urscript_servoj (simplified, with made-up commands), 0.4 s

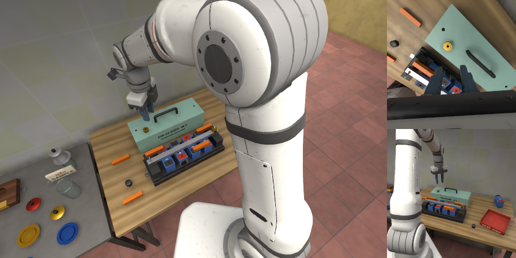R joints -48 20 101 0 59 -36, 400 379 940, 1 0 -100, 100 -9 1, 31. Torso joints 387. Base. Head 8 53. Camera -3 161 1410, 60 9 -79, 14 -99 0
servoj([-0.8407, 0.3441, 1.7655, -0.0035, 1.0270, -0.6334])
rq_move(183)
set_torso([0.387])
set_base([0.000, 0.000, 0.0000])
set_head([0.1411, 0.9172])

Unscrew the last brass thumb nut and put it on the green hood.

servoj([-0.7743, 0.2636, 1.8284, 0.0002, 1.0403, 0.1403])
set_head([0.1387, 0.9160])
